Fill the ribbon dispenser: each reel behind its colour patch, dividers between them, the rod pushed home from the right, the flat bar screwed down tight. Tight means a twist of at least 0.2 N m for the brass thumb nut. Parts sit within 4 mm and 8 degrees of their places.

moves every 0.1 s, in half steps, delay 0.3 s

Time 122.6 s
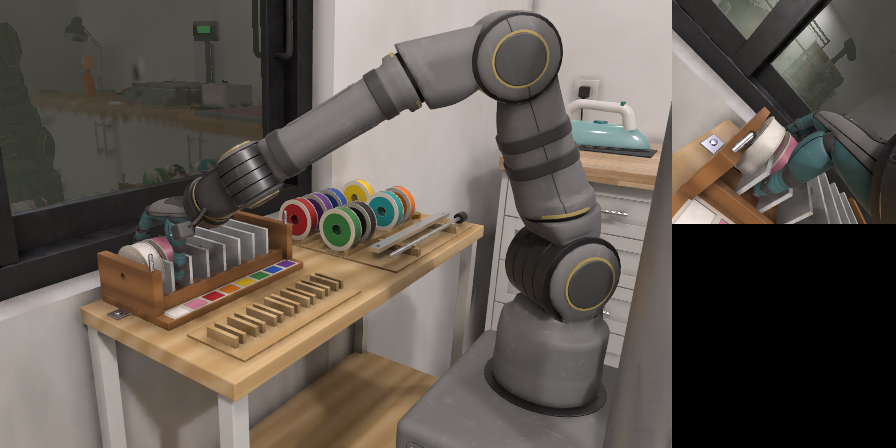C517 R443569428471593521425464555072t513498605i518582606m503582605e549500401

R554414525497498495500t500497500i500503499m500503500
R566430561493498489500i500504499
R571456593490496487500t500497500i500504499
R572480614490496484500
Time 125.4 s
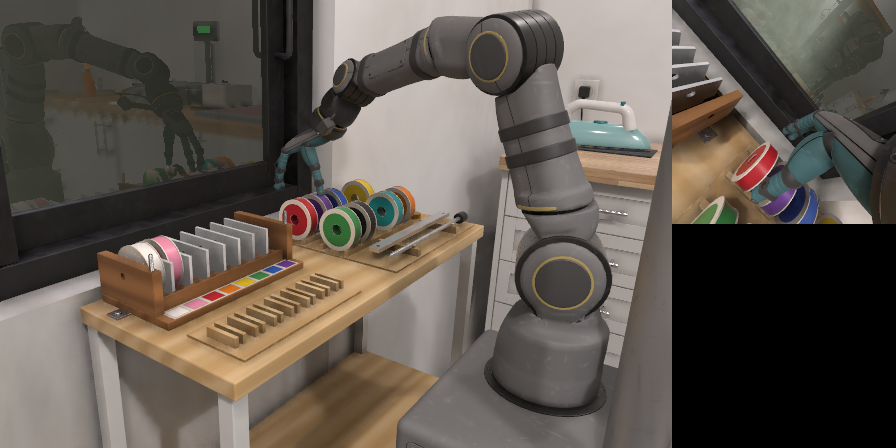C517 R488559492500600501415499553081t513493604i517585606m503586605e554499416

R500500503
hold
R500506503498502499500
R497518503498506499500
R497534503498510499500
R498552506500510500500
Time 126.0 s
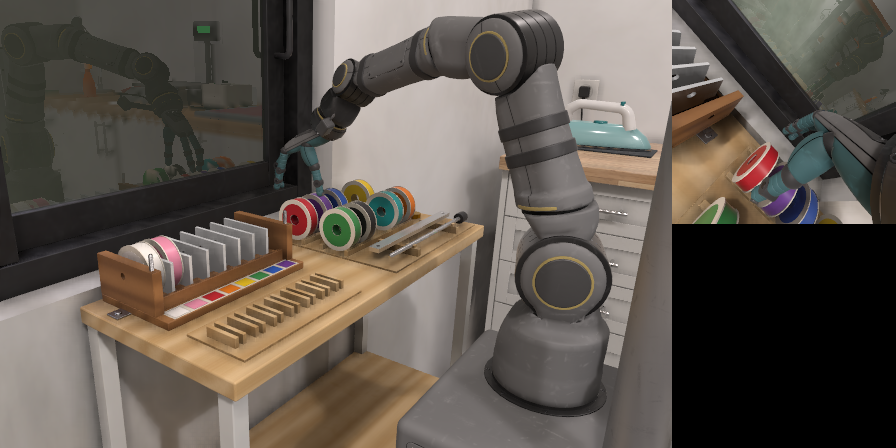C517 R487559492500600501415499553081t513493604i517585606m503586605e554499416

R499558504500510500500
R500556503
R499544502
R500528500
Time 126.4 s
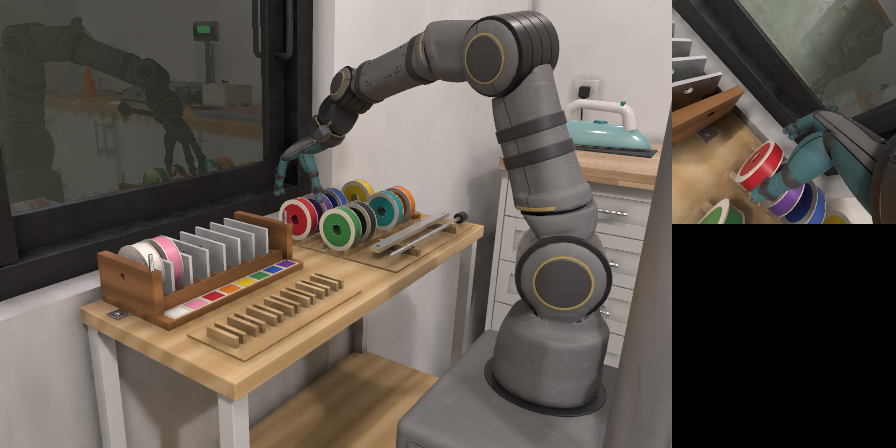C517 R487563492500600500417500556081t513493604i517585606m503586605e553500417

hold
hold
hold
hold
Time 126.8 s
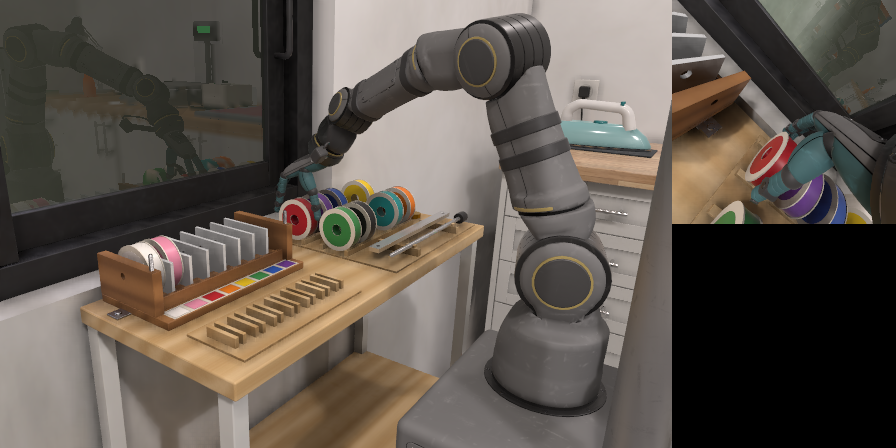C517 R487571493500600500419500559081t513493604i517585606m503586605e551500417

Rt500505501i500499500m500498500
Rt500507501i500497500m500496500
Ri500498500m500496500
Rt499500500i500505499m500495500
Rm500495500
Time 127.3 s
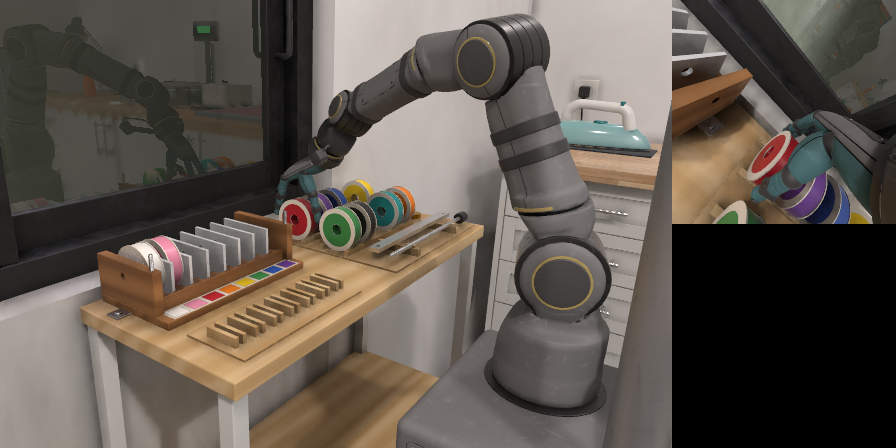C517 R487571493500600500419500559079t513493604i517584606m503586605e551501417

Rm500495500
Rt500505501i500501500m501500500
Rt501512501i500496501m500498500
Rt501517501i500492502m500496500
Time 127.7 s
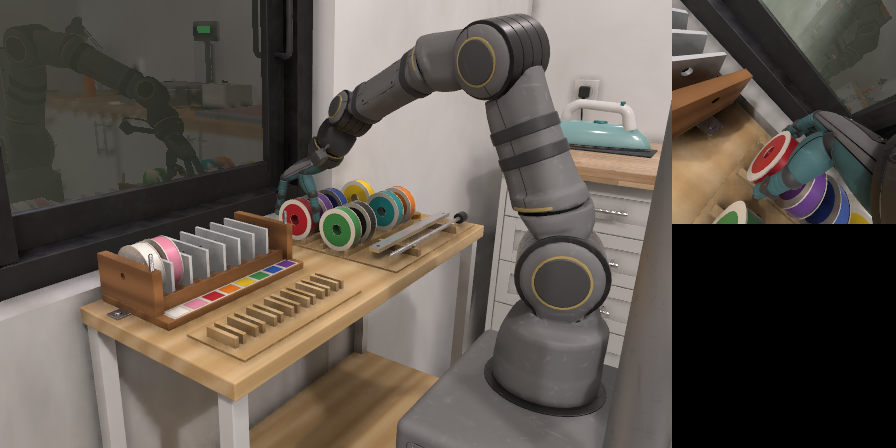C517 R487571493500600500419500559075t513496604i517584606m503581605e551501417

Ri500492502m500494500
R499496502t500515501m500492500
R499474502
R499446502
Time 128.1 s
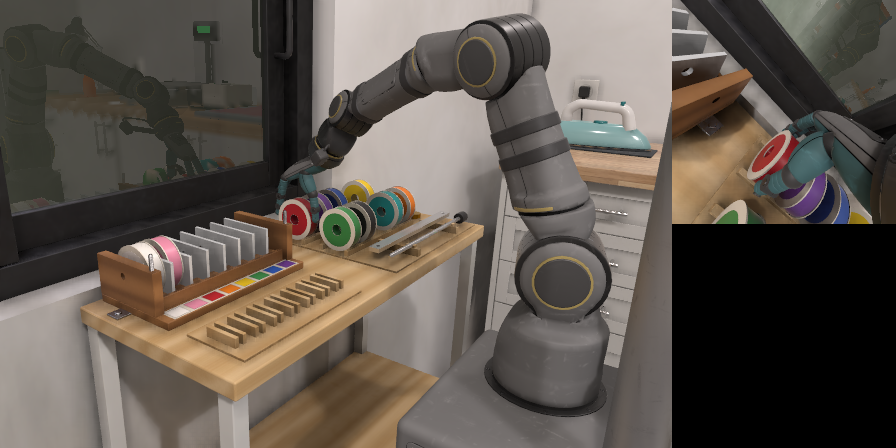C517 R487571492500600500419500559071t513499605i517583606m503582605e551500417

R500408500m500493500
R495384493502500501500
R481388469503500505500
R461410440505500509500
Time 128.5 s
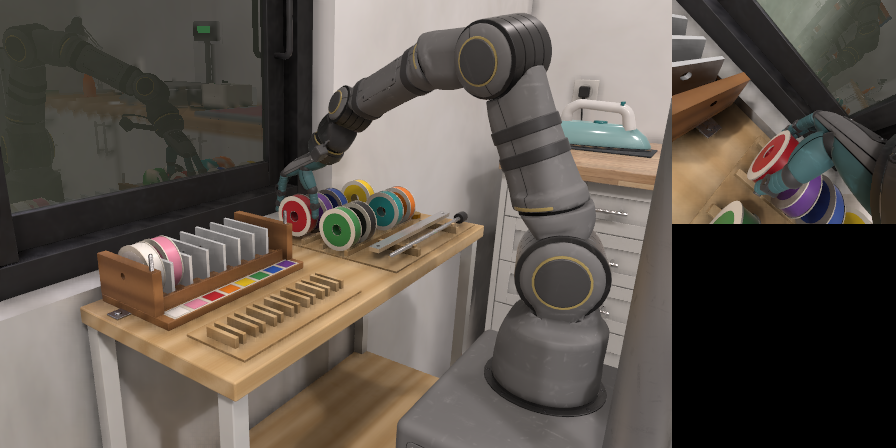C517 R487568493500600500419500559070t513499605i517582606m503581605e552500417

R442444410510500513500
R428470391510500516500
R421488381512500517500
R418496378513500518500
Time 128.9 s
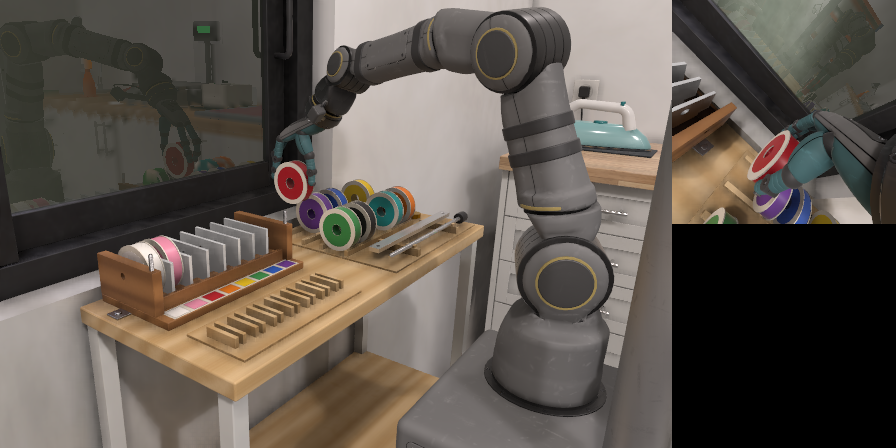C517 R485552489498600501419497559070t513499605i517582606m503581605e557498414

R418498375513498518500
R418498375512498520500
R418498375512498520500
R418500375512500520500
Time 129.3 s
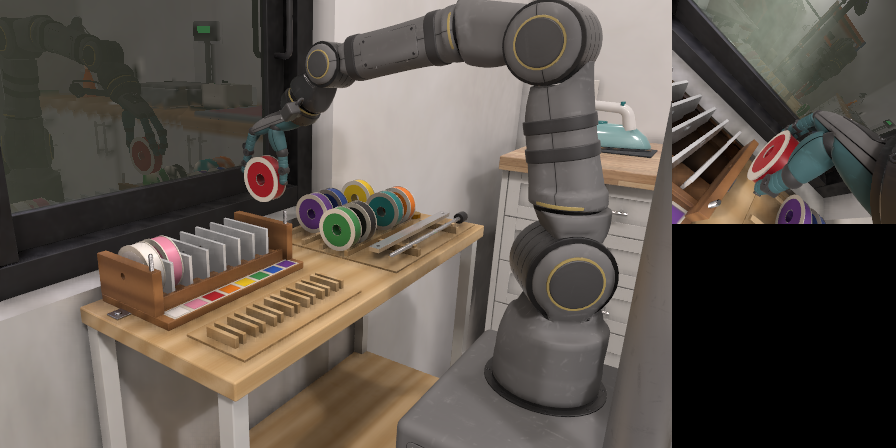C517 R473548472490599508420487559070t513499605i517582606m503581605e564496409

R420502377511500519500
R425506383512500517500
R437518406509500515500
R454528432507500511500
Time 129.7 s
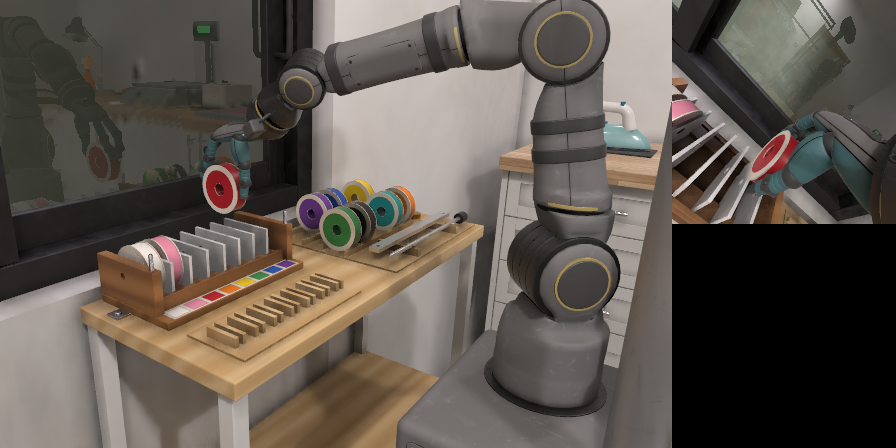C517 R460548452480597515421475557070t513499605i517582606m503581605e565496407

R473526460504500508500
hold
hold
hold
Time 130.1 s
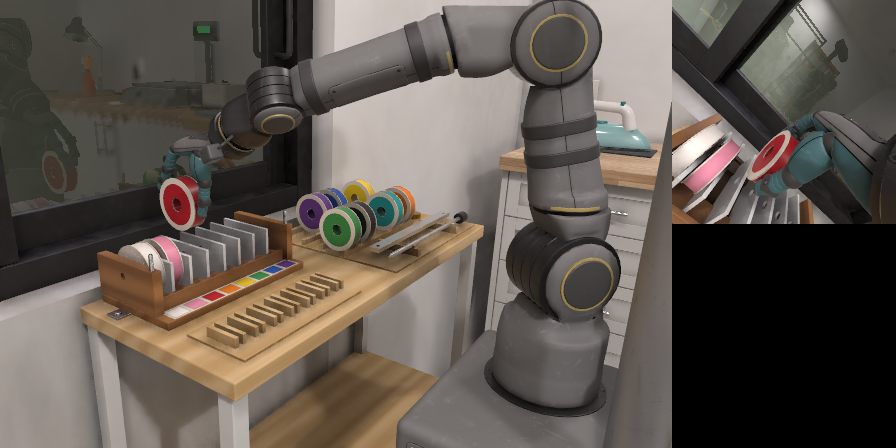C517 R449551436473594520424466555070t513499605i517582606m503581605e560497405

hold
R500500503
hold
R502508504
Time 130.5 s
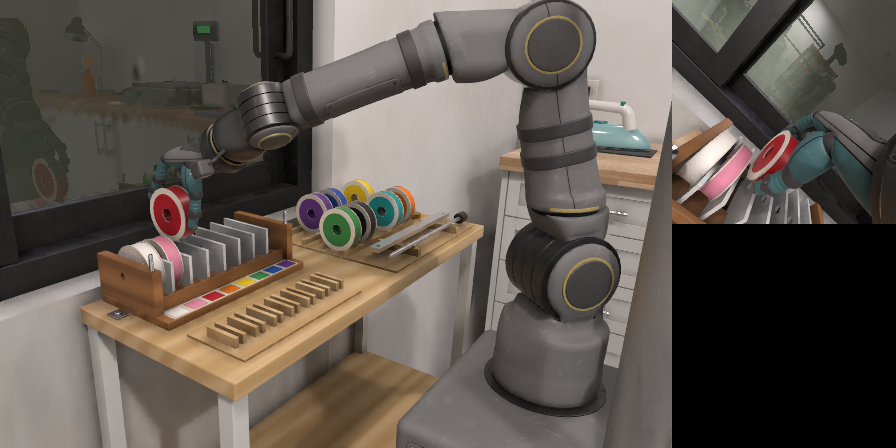C517 R448553434471593521424464555070t513499605i517582606m503581605e558497404

R502516504497498500500
R502524504
R502528504
R500540503499500502500
R502552501
R500560500
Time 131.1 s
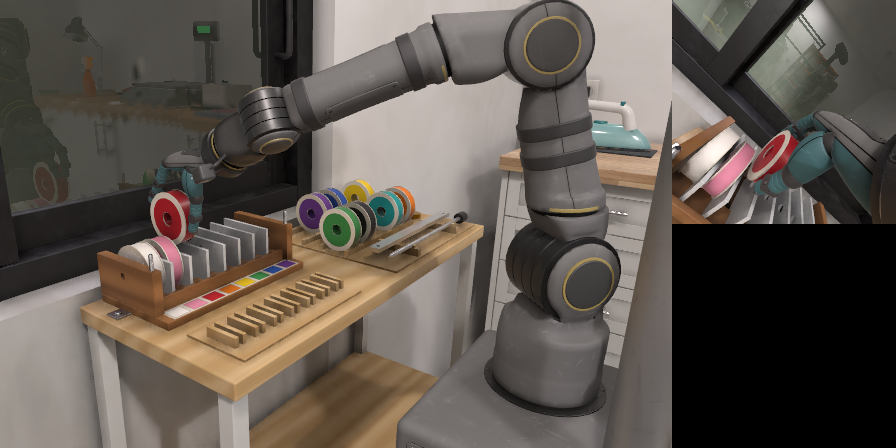C517 R448555434470593520424464554070t513499605i517582606m503581605e558497404

R500560500
R500550503
R500540503
hold
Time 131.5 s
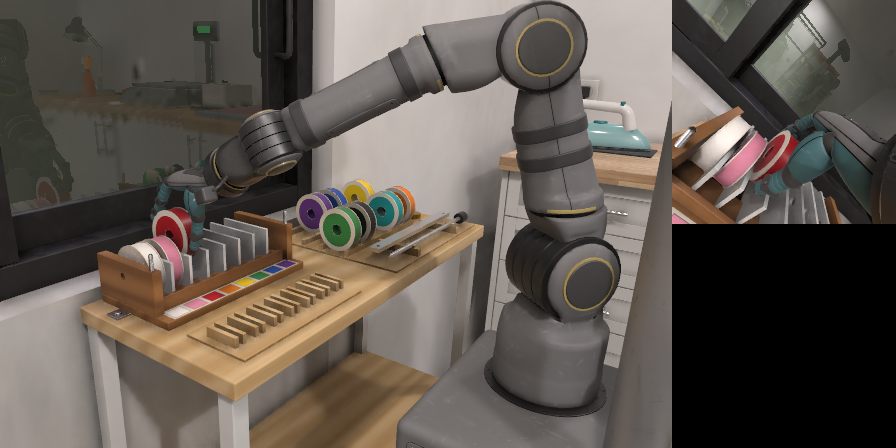C517 R448562434470593520424464555070t513499605i517582606m503581605e556498403

R502512501
hold
hold
Rt499514501m501493500
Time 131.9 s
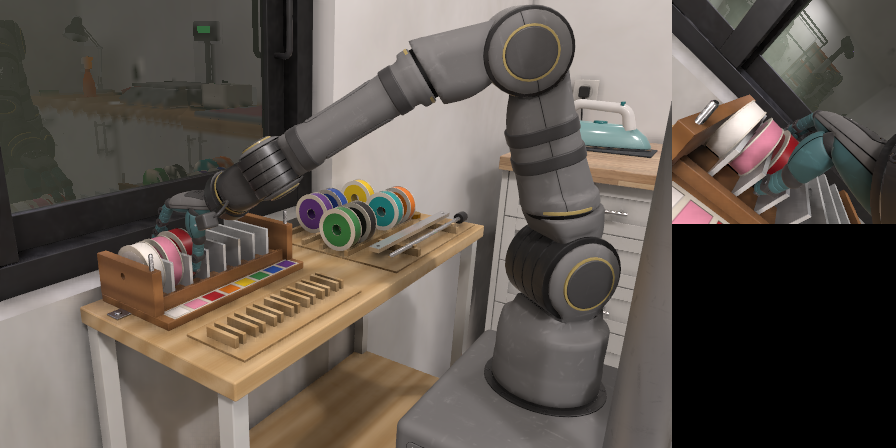C517 R448569434470593520424464555070t513499605i517582606m503581605e552499403

hold
hold
hold
hold
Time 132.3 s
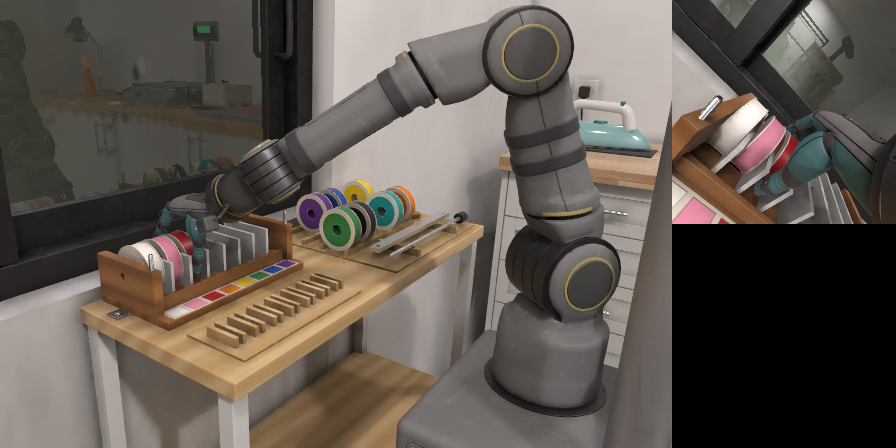C517 R448569434470593520424464555070t513499605i517582606m503581605e552499403

R500498503
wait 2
Rt501511501i500496501m500495500
Rt500504500i500499500m500498500
R500496503t500499500i500501500m500501500
R502492501t500499500i500501500m500502500
R508472496t500499501i500502500m500503500
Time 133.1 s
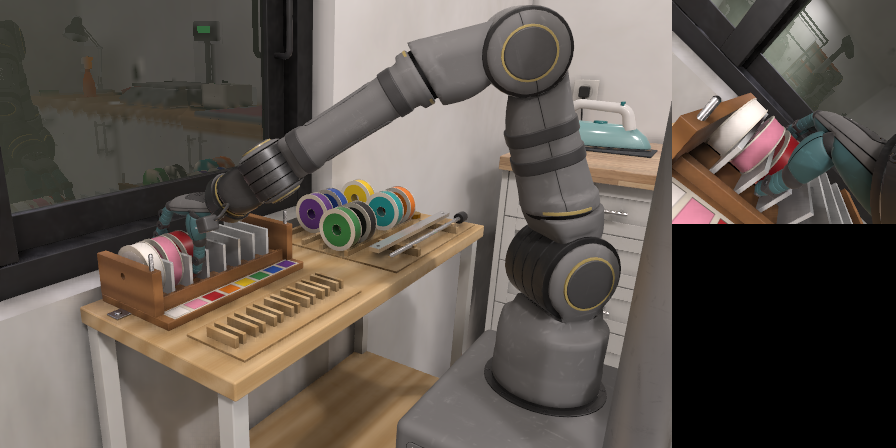C517 R448569434470593520424464555071t512499605i518582606m504581605e552499403

R519450492
R538426497498500499500t500499500m500502500
R557414512498500496500t500498499i500503499m500503500
R576428543495500493500t500497499
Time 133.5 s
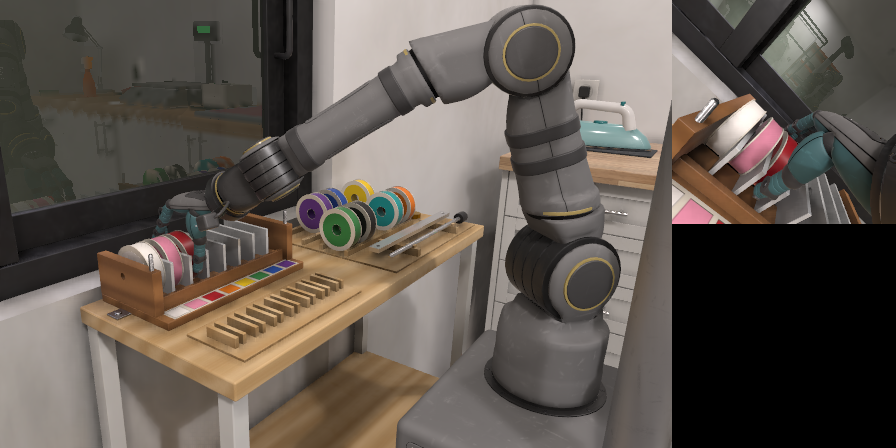C517 R448568434470593520424464555074t512496605i518583606m504583605e553498403

R590454570493500492500
R597480590493500489500t501498500i500504499
R599492603493500489500
R600496606493500489500
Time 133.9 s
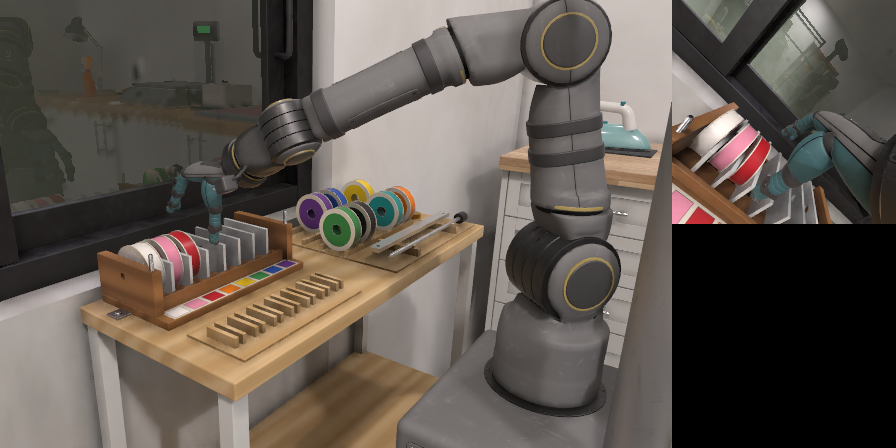C517 R455556435471594519424465555078t512494604i518582606m504586605e564496406

R599498607493500489500e568510534
R600500606493498489500
R599500607492498488500
R599502607492498488500
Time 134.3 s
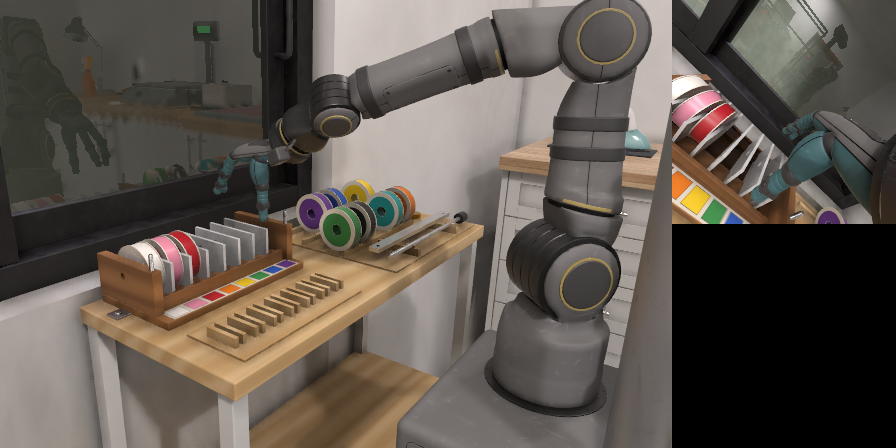C517 R471554450476596515423471556081t513492604i518586605m504587605e577496409

R599502607492500488500
R599502607493500489500e557528551
R600500606493500489500e556532552
R601500607493500489500e551534554
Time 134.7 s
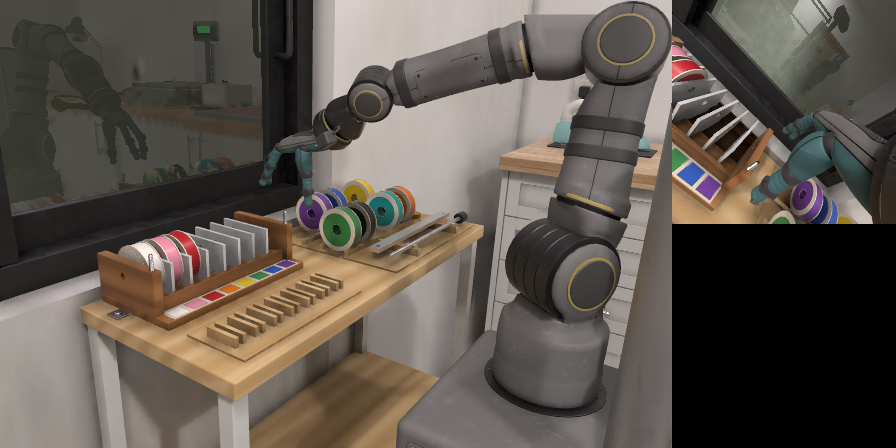C517 R486553466481598511421478557081t513492604i518586605m504587605e587498416

R600502606494500488500e544536551
R599502607494500488500
R599502607493500489500
R599500607492500488500
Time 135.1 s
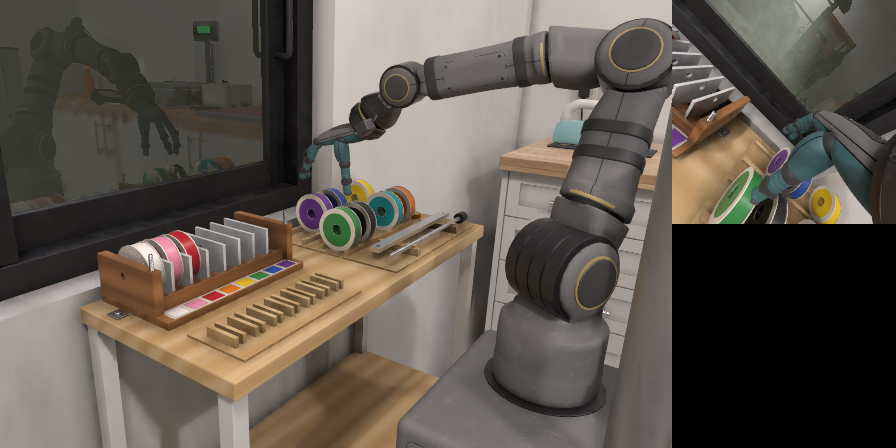C517 R502553483486599507420484558081t513492604i518586605m504587605e596503424

R600502606492500488500
R598504604493500489500
R594508601493500489500
R576522581495500491500
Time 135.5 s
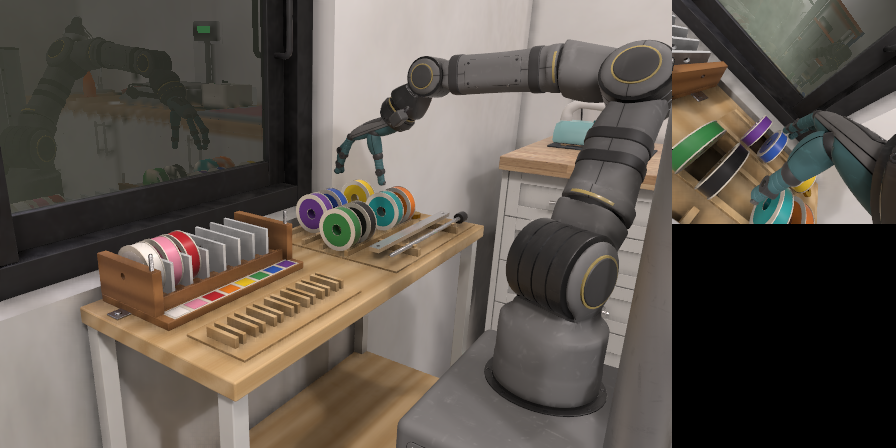C517 R517553500492600504419491558081t513492604i518586605m504587605e601509432

R553534558
R531532532
hold
hold
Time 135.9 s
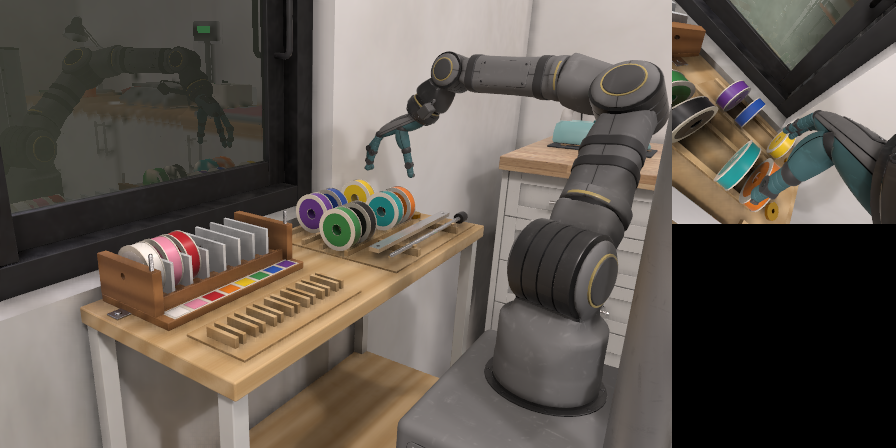C517 R532555515497600499418498558081t513492604i518586605m504587605e603515440

hold
hold
hold
hold
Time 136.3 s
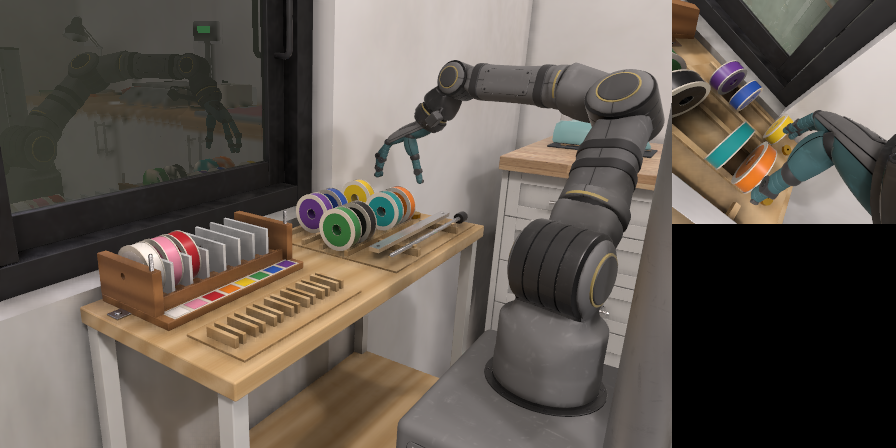C517 R536559519499600499418500558081t513492604i518586605m504587605e603517442

hold
R497500500
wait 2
R496524499501502498500
R496550499503502497500
R497568497
R498570499
R498552499
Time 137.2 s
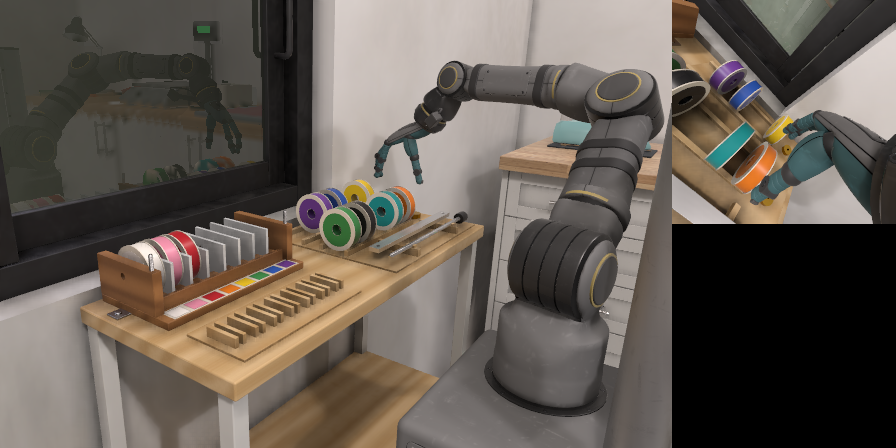C517 R536559519499600499419500558081t513492604i518586605m504587605e603517442

hold
hold
hold
hold
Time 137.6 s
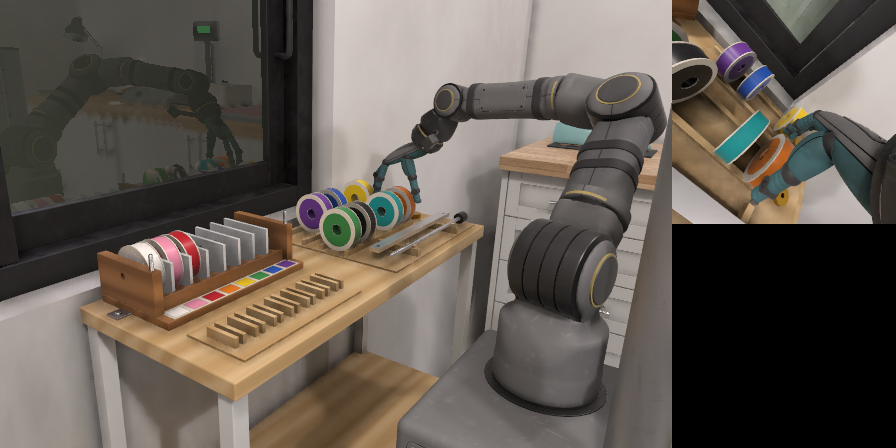C517 R536569519500600500419500559081t513492604i518586605m504587605e604518443

hold
Rt500506500i500496500m500496500
hold
Rt500505500i500496500m500496500
Rt499500500i500496500m500495500
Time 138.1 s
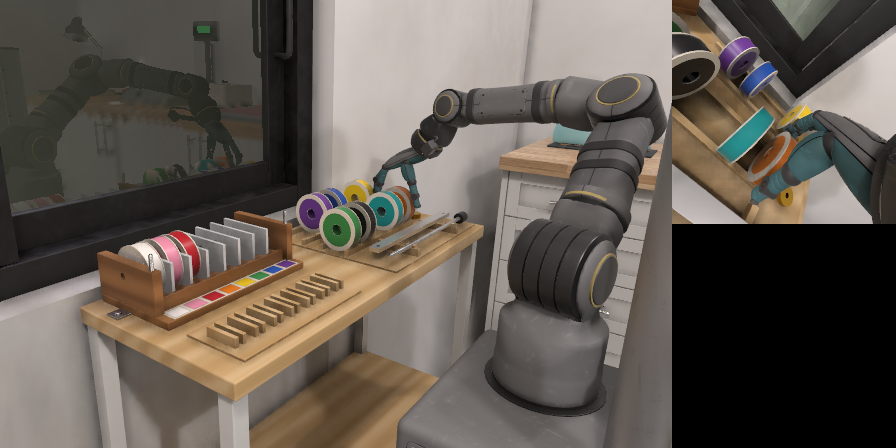C517 R536571519500600500419500559081t513492604i518586605m504586605e604519443

Ri501500500
Ri500501500m500495500
Rt501508501i500498500m499500500
Rt501515501i500492501m500498500
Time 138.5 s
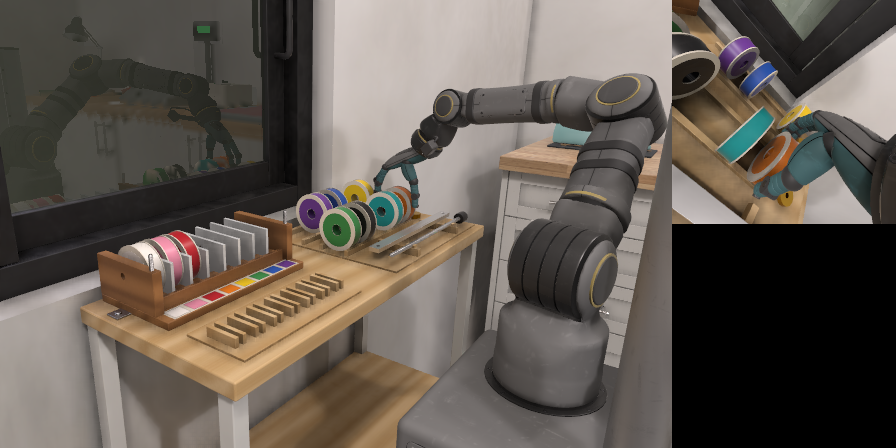C517 R536571519500600500419500559072t513496604i518581605m504581605e604519443

Rt501519501i500489501m500496500
Rt500517501m500494500
R499484502
R499456502
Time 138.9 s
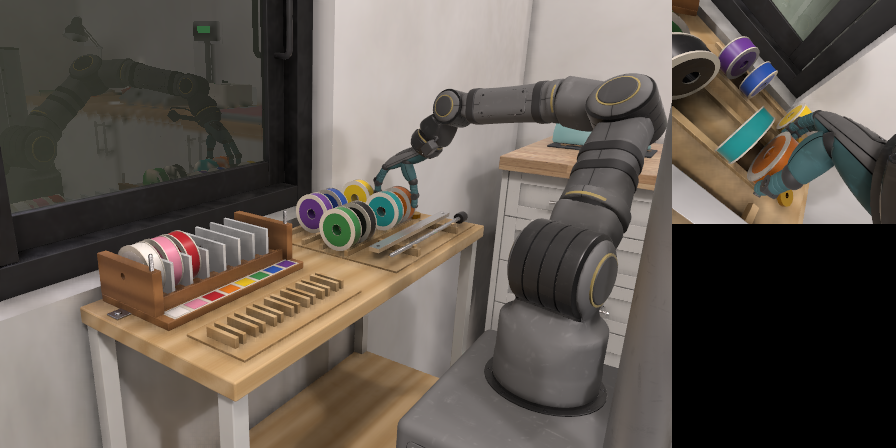C517 R536571519500600500419500559070t513499605i518581605m503581605e604519443

R497420500i499489501
R495386496
R476380478502500501500
R448402450503500505500e484466469
R418436424505500509500e488462457
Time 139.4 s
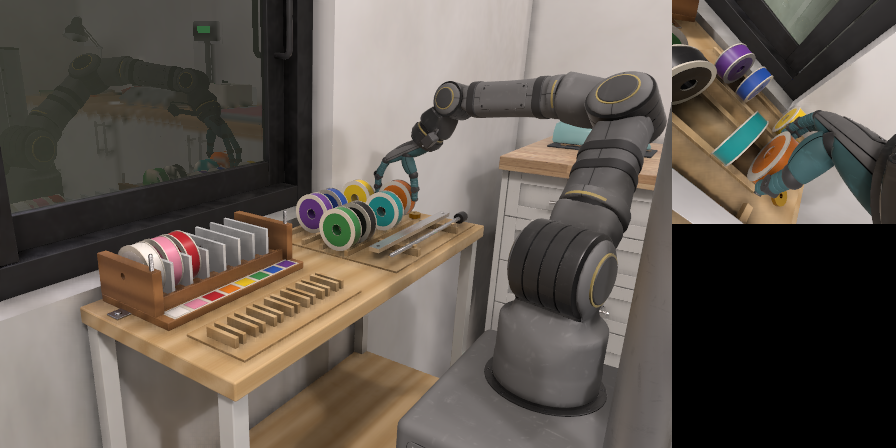C517 R536566519500600500419500559069t513499605i518581605m503581605e604518442

R400468404507500511500e489462450
R391486397508500512500
R386498393508500512500
R386502393508500512500
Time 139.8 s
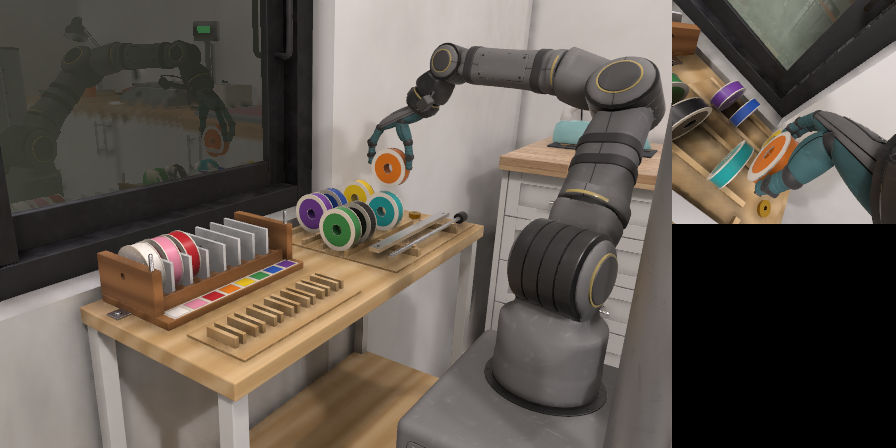C517 R529550513498600502419497559069t513499605i517581605m503581605e601512438

R386502390508500512500
R387502391507500511500
R386502390506498512500e452468454
R386502393506498512500e447470455
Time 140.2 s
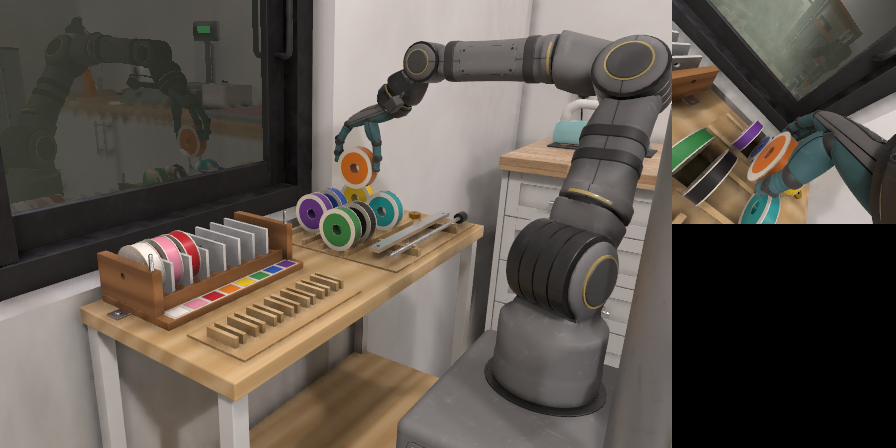C517 R512548497492599507420490559069t513499605i517581605m503581605e597506429

R386502393507498513500e442474454
R386502393508500512500e436476451
R386502390508500512500
R386502390508500512500
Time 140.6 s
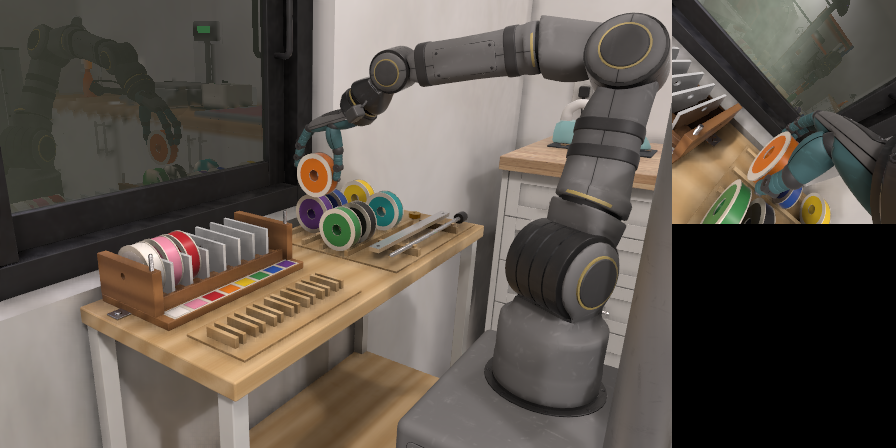C517 R494548480486598511420482558069t513499605i517581605m503581605e590500421

R387502391507498513500
R386504393507498513500
R386504393507498513500
R398514403507500511500
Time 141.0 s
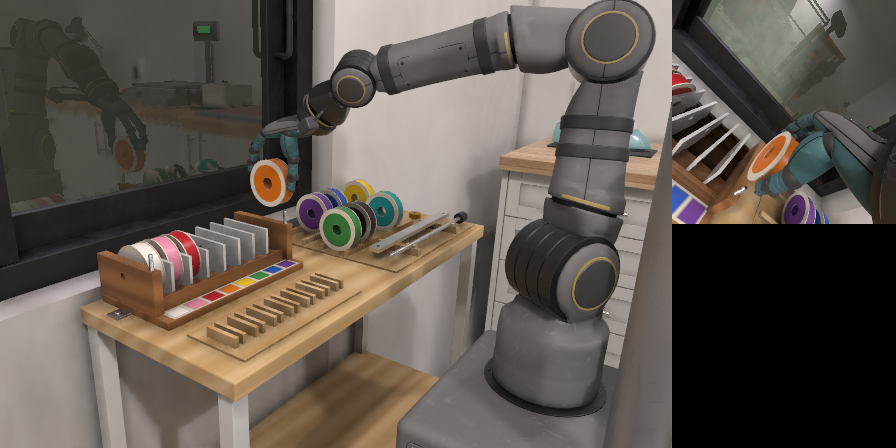C517 R476548463480597516422474557069t513499605i517581605m503581605e579497413

R420526423505500509500
R448530450
R472522475
hold
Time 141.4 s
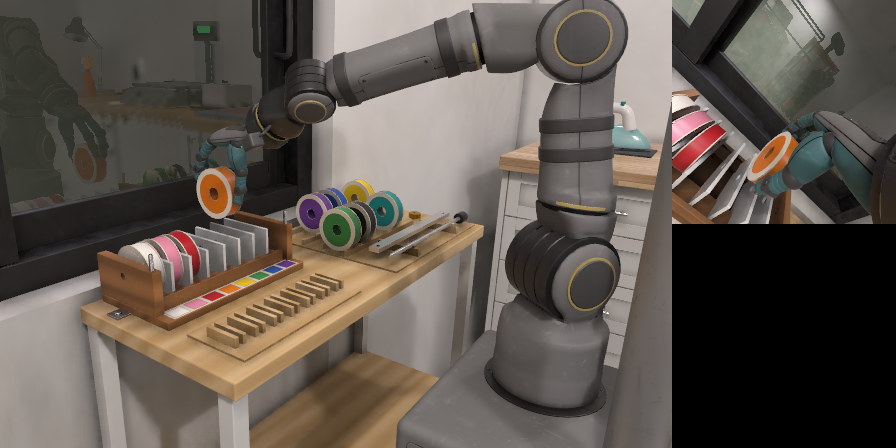C517 R459549447474594520423467555069t513499605i517581605m503581605e567496407

hold
hold
hold
hold
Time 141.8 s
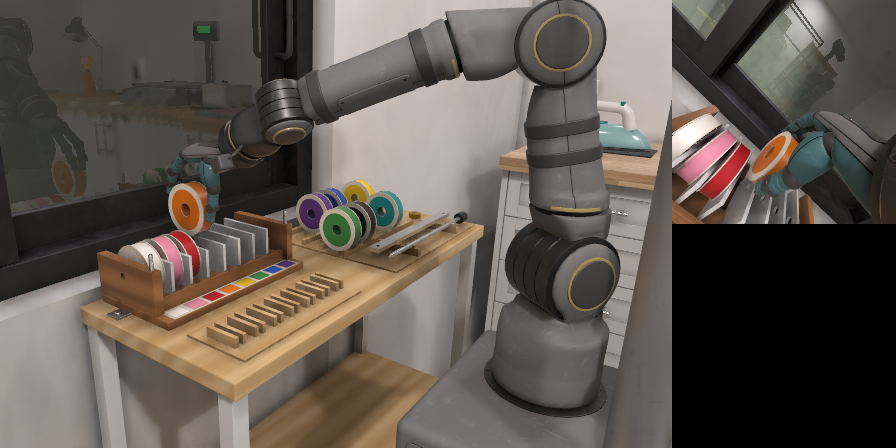C517 R452552440471593521424464555069t513499605i517581605m503581605e562497405

hold
hold
R502498504
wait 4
R500508500
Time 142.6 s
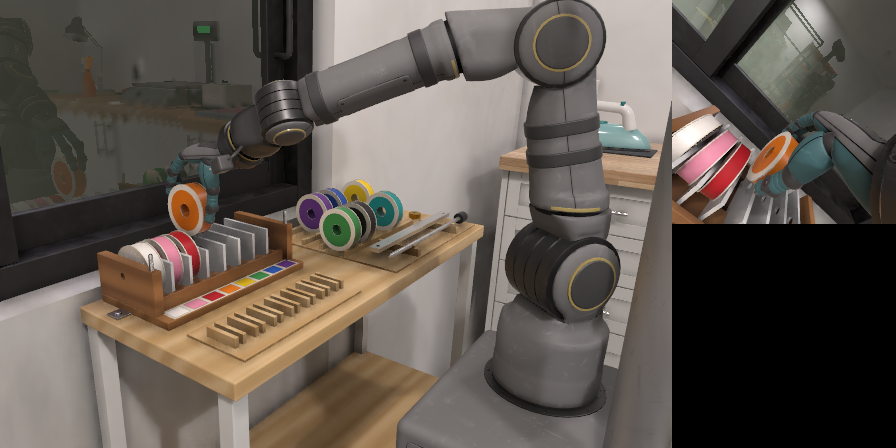C517 R452553440471593521424464555069t513499605i517581605m503581605e562497405

R500514500
R500524500501502498500
R500528500
R500540500
R502550501500500500500
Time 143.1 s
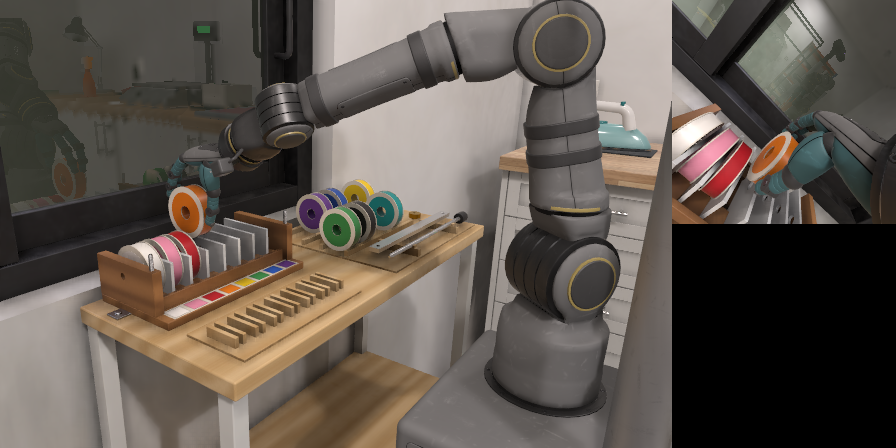C517 R452554440471593521424464555069t513499605i517581605m503581605e561497405

R502560501t500515500m501494500
R502560501
R502552501
R500540503
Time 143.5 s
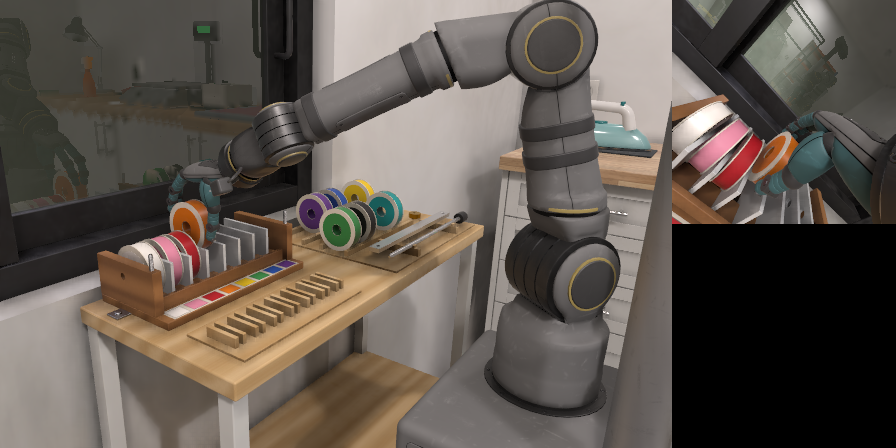C517 R452560440472593522425464555069t513499605i517581605m503581605e559497404

R500524503
hold
hold
hold
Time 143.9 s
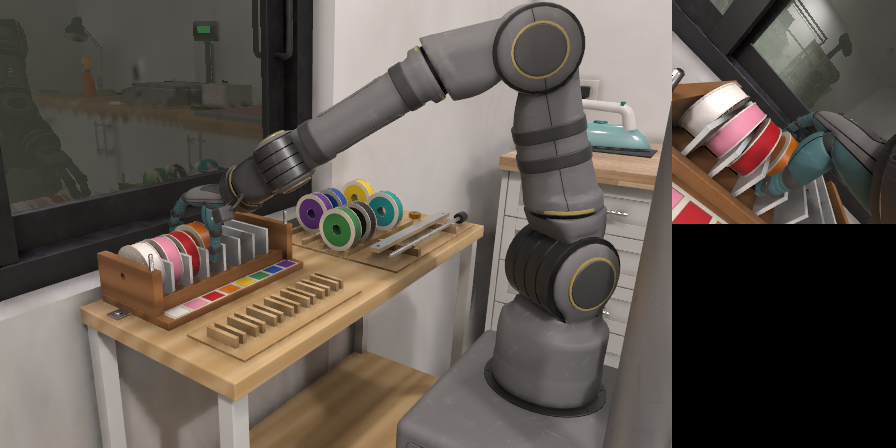C517 R452568440472593522424464555069t512499604i518580605m504581605e556498403

hold
Rt500512501i500492501m500495500
Rt500504500i500497500m500498500
R499496502t500499500i500501500m500501500
R502492501t500499500i500502500m500502500
R508470496t500499500i500502500m500502500
R519448492t500498500i500502500m500503500
